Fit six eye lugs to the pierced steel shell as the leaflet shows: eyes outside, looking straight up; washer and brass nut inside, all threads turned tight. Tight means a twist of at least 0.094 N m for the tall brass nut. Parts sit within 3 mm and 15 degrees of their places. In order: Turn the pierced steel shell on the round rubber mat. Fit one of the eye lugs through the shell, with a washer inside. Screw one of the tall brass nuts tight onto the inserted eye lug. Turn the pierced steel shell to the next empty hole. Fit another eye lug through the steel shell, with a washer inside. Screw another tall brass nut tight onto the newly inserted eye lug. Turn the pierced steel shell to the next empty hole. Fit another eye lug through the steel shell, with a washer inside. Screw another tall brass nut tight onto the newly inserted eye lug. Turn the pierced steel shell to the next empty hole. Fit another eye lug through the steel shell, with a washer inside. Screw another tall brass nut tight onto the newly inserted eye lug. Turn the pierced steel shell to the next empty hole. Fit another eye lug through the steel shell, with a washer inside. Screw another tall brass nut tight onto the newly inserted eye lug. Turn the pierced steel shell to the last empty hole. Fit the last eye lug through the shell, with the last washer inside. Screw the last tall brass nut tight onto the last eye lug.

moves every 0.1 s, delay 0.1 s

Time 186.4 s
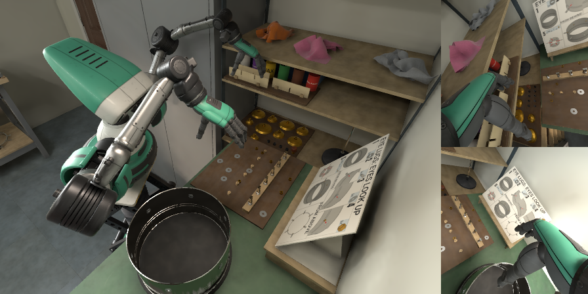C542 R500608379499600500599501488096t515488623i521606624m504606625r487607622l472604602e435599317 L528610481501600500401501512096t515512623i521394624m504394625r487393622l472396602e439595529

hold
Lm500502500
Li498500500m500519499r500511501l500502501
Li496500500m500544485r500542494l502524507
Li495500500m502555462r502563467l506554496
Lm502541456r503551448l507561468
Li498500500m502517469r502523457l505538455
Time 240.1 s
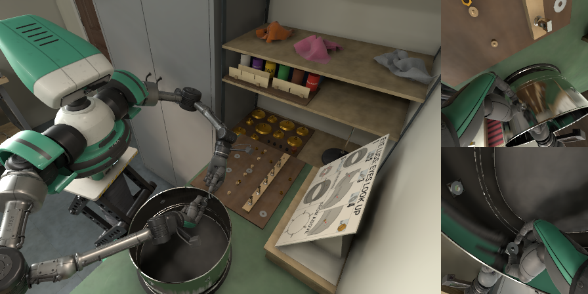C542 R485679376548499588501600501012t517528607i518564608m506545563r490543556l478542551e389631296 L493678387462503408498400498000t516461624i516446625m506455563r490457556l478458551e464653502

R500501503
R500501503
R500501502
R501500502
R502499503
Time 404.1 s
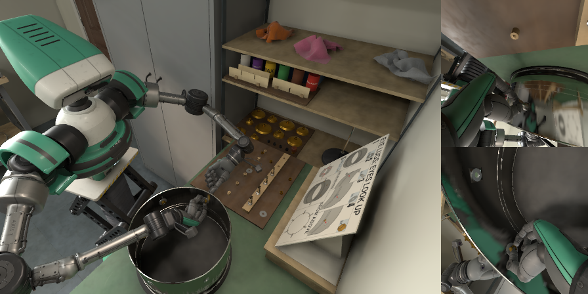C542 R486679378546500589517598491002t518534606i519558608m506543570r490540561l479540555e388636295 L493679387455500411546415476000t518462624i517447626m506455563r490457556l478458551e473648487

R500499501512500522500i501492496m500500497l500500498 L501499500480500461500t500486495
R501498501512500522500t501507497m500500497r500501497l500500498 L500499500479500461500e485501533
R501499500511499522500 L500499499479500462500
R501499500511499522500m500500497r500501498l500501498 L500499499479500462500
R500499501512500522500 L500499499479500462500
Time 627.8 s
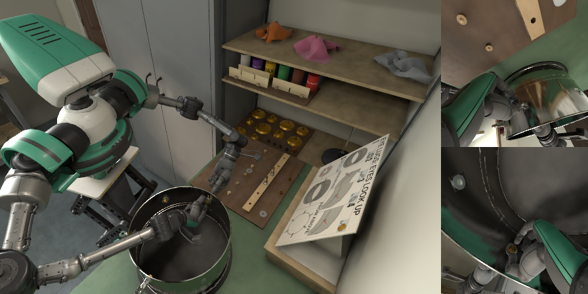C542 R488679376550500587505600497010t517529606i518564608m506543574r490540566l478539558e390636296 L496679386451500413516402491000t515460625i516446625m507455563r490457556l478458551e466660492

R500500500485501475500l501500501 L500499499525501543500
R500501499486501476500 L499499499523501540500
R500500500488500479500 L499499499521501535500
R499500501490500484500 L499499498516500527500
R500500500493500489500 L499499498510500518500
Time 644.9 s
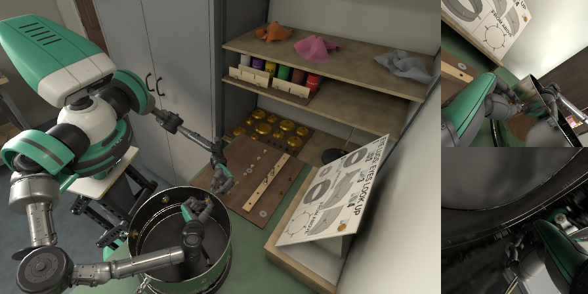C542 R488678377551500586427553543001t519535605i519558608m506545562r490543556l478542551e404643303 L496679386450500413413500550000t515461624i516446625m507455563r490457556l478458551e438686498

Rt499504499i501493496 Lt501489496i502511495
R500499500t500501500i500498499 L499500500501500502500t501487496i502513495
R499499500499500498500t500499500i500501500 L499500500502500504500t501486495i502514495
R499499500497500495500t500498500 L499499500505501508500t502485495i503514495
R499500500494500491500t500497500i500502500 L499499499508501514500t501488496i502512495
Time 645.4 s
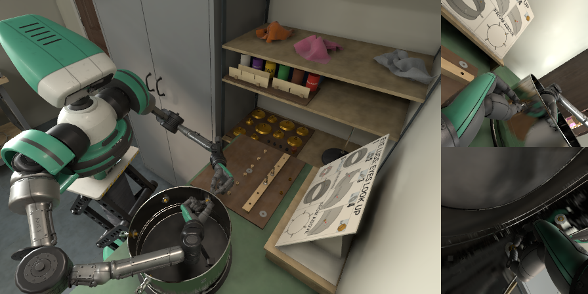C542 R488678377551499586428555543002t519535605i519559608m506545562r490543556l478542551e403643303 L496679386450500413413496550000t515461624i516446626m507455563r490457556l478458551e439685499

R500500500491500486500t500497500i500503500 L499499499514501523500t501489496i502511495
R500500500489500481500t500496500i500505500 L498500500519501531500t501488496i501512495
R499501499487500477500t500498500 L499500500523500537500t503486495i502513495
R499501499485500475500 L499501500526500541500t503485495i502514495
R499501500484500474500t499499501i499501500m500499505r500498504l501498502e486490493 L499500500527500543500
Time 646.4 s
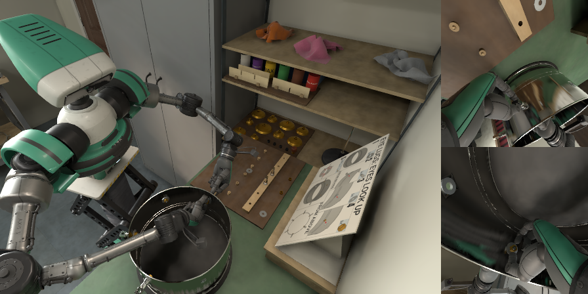C542 R488679377550499586495600504010t518530606i518565608m506544571r490541563l479539557e391637297 L496679386450500413498400501000t514460624i516446626m507455563r490457556l478458551e465658497

R500501500484500474500l500500502 L500499500526501544500
R500501500484501474500r500500502 L500499499526501543500
R500501500486501476500r500500502 L500499499524500540500
R500500500488500479500 L499499499521500535500
R499500500490500484500r500499501 L499499500516500527500
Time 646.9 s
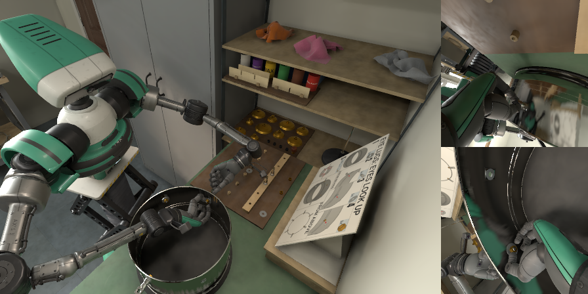C542 R488680377550499586539590478010t518529606i518565608m506543574r490541565l479539559e387636296 L496679386450501413566435462000t514460625i516446626m507455563r490457556l478458551e473653475

R500500500493500488500 L499499500511500519500
R500500500496500494500 L500500500505500510500
Lt503490496i502510496r500500499
Lt502494498i501506498
Lm500500501r500501501
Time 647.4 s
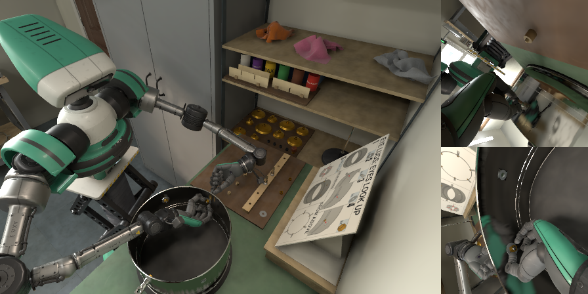C542 R488679377550500587551581471010t518529606i518565608m506543574r490540566l479539559e385640296 L496679386450500413578458455000t515461624i516446625m507455563r490457556l478458551e472653464

Lt502492498l501501501
hold
Rt500503500i500496499
R500500500501500502500t500505500i501494499 L499499500499500499500
R500500500502500503500i501495500 L500499500499500498500
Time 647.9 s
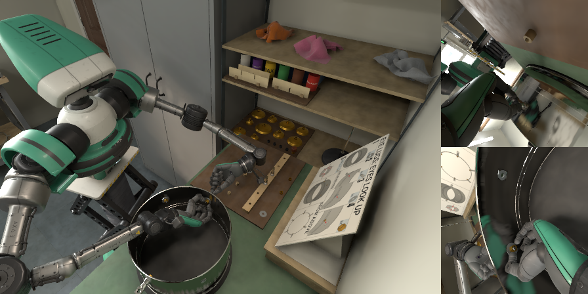C542 R488680377550500587551581471008t518531606i518564608m506543574r490540566l479539559e384640296 L496679386450500413578457455000t515461625i516446626m507455564r490458557l479459552e472653464

R500499500503500504500i501495500 L500500500499500498500
R500499500503500505500t499500500i500495500 L500500500499500497500
Rt500497500i500499500 L500500500498500497500
R500500501501500503500t500500498i500498498m500500499r500500499 L500499500497500496500
R500499501503500505500t501505497i501496497m500500497r500500497l500500497 L499500500495500492500
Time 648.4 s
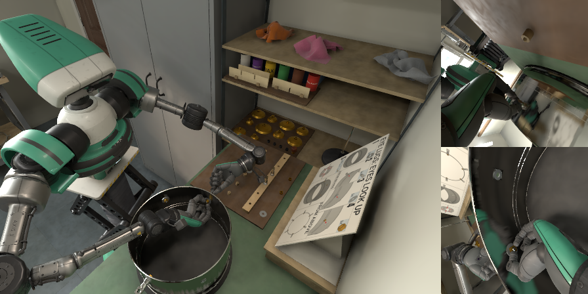C542 R488680377550500587545586474004t517532606i518558608m506543574r490540566l479539559e385638296 L496679386450500413576452456000t515461625i516446626m507455564r490458557l479459552e473653465

R500499500505500508500t501507497i501494496l501500497 L499500500492500487500e501499519
R500499500507500512500t501505498m500500497r500500497 L500500501488500479500
R500499501509500516500t501506498i502492497m500500497r500500497l501501498 L500499500484500473500
R500498501512500519500m500500497l500500498 L500499500480500467500
R500498500513500521500m500500497r500500497l500500498 L500500500478500464500t500491497i502509497
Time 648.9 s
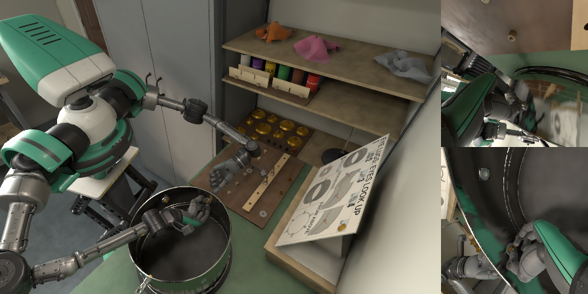C542 R488680377551500586526595485001t518534605i519558608m506543569r490540561l479540556e388635296 L496679386450500413554422469000t516461625i516445626m507455564r490458557l479459552e473653476

R500498501513500522500i500492496m500500497r500500497l500500498 L499500500477500463500t500490496i502510496
R501498501513500522500 L500500500478500463500t500489496i502512496m500500499r500499499l500499499
R501498501513500522500m500500497r500501498l500501498 L500499500478500463500t500487496i502513495e485507535
R500498501514499522500 L500499500477499463500t500486495i502514494
R500498501514500522500 L499499499477499463500t501485495r500500499
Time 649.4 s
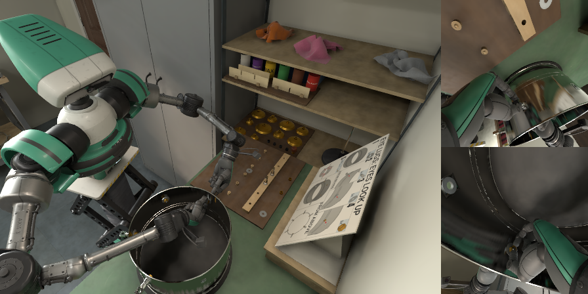C542 R488679377551500586487599508001t518534606i518558608m506543565r490540558l479541553e392637297 L496679386449500414490401506000t516461625i517446626m507455563r490457557l478458551e467657495

R500498501513500522500m500501498r499501499l500501499 L499499499477500463500
R500498501513500522500 L499499500477500463500
R501498501513500522500 L499499500477499463500i503515494
R501498500513500522500m500501500r500501499 L499499499477499463500
R500498501513500521500 L499499499477500464500
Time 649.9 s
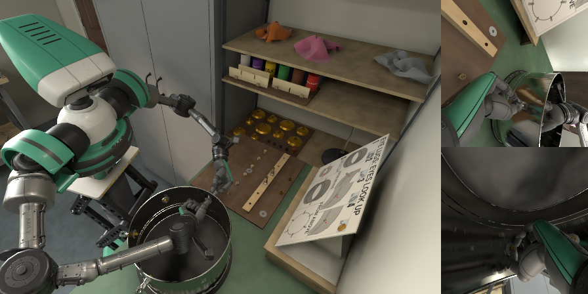C542 R488678377551500586450581529002t518534606i518558608m506544563r490541557l478542551e398640299 L496679386450501414432438539000t516460624i517446625m507455563r490457556l478458551e455666507

R500498501512500520500 L500498499478500467500
R500498501511500517500 L500499499481499471500
R501498501508500514500 L500499500485499477500
R501498501506500510500 L500499500489500484500
L500500500493500491500
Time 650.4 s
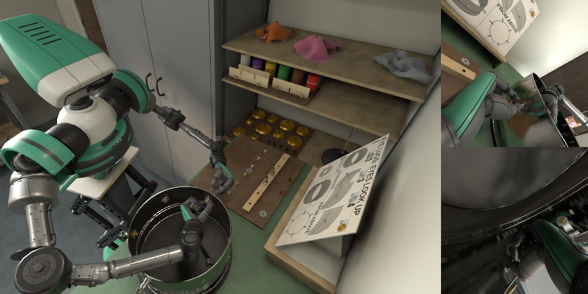C542 R488678377551500586428556542002t518534606i518558608m506545563r490542556l478542551e403643303 L496679386450501413414494550000t515460624i518446625m507455563r490457556l478458551e441682501

hold
L499499501
hold
Rt499504498i501494496r500501500 L499499501500500501500
R499499501t500501500i501498499r500501500 L499499501501500502500
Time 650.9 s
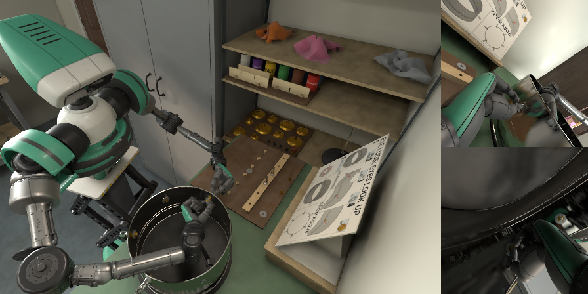C542 R489678377551499586427553543002t519534606i518558608m506545563r490542556l478542551e403644303 L496679386450500413413501550000t515460624i518446625m507455563r490457556l478458551e438686498

R499499500498500498500t500499500i500501500r500499500 L499499500503500504500
R499499500496500495500t500498500i500501500r500499500 L500499500505500509500e513486512
R500500500494500491500t500497500i499502500 L499499500509501515500
R500501500491500485500t500497500i499502500e494492495 L499499500514501524500
R500501500488500480500t500496501i499506500m500499502r500500502l500499501 L498500500519501531500t504486495
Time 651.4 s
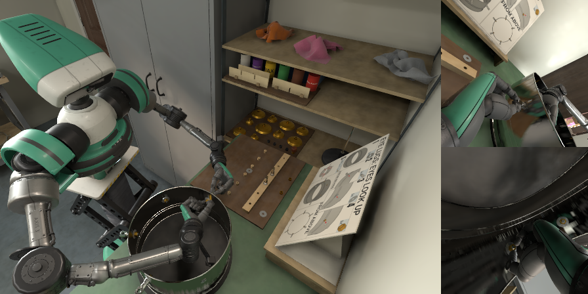C542 R488678377550500586435566538006t519531605i518561608m506545563r490542556l478542551e402642302 L496679386450500414416475549000t513460624i518446625m507455563r490457556l478458551e446677505

R499501499486500477500t499498500i499506499m500499505r500500504 L499500500523500538500
R498501499485500475500t499499501m500500506r500499503l501498505 L499500500526500542500
R499500500484500474500i500501499m500500506r500499506l500499504 L499500500527500544500
R499500500484500474500i500499500m500500506l500499503 L499500500527500544500
R500501500484500474500m500499505r500500504l500500502 L500499500527501544500t505486495
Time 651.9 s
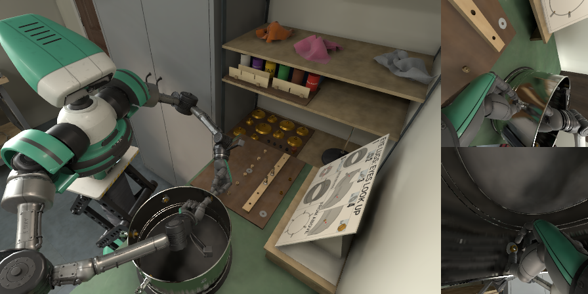C542 R488678377550499586468593519011t518529606i517566607m506544570r490540562l478540556e396639299 L496679386450499413455415527000t514460624i518446625m507455563r490457556l478458551e459662506

R500501500484500474500r500500502 L500499500527501544500
R500501500484500474500i500499500r500500502l501500502e488492495 L500499500527501544500
R500501500484500474500 L500499500526501543500
R500501500484500474500l500500502 L500499500526501544500
R500501500485500475500 L500499500526501543500
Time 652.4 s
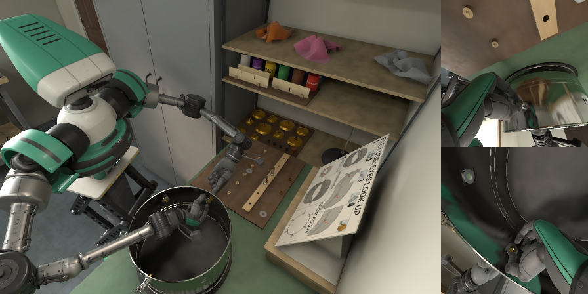C542 R488679377550500587515599492010t518529607i517565608m506543574r490540566l479539558e390636296 L496679386450500413531406482000t515460625i518446625m507455563r490457556l478458551e470655489

R500501500486500476500l500500501 L500499499524500540500
R500501500487500479500 L500500500521500535500
R500500501490500484500 L499500500515500527500
R500499501494501489500 L499499500510500518500
R500500500497501494500 L500499500505500509500
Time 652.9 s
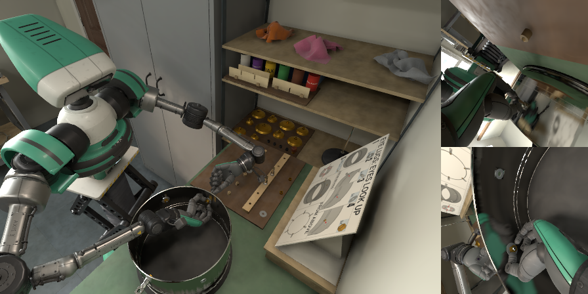C542 R488680378550500587548583472010t518529607i517565608m506543574r490540566l478539559e386638296 L496679386450500413576453456000t516460625i518446625m507455563r490457556l478458551e473652467

Lt504490496i500510496
Lt502494498i499506498
Lm500500501r500500501l500500501
hold
Ll501501501
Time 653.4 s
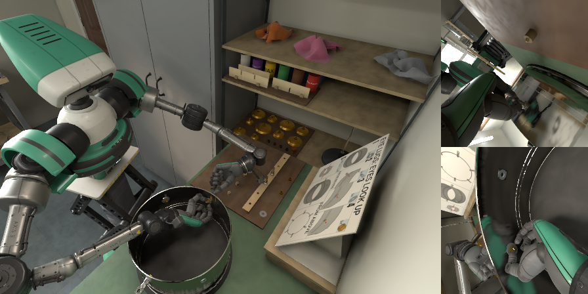C542 R488680377550499586551581471010t518529607i517565608m506543574r490540566l478539559e385640296 L496679386450500413579458455000t516461625i516446625m507455564r490457557l478458551e473652464

R500499500502500504500
R500499500507500513500e505490499
R500499500512500521500
R499499501513500521500e506497501
R499499501508500513500
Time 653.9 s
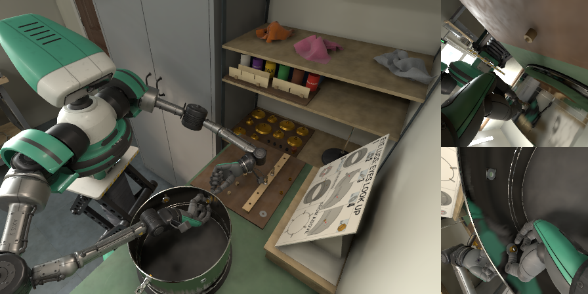C542 R489679377551500586533592480010t518529607i517565608m506543574r490540566l478539559e387637296 L496679386450500413579458455000t516461625i516446625m507455564r490457557l479459552e473652463

hold
hold
hold
Rt500504500i501496500 L500500500499500499500
Rt500505500i501495500 L500500500499500498500
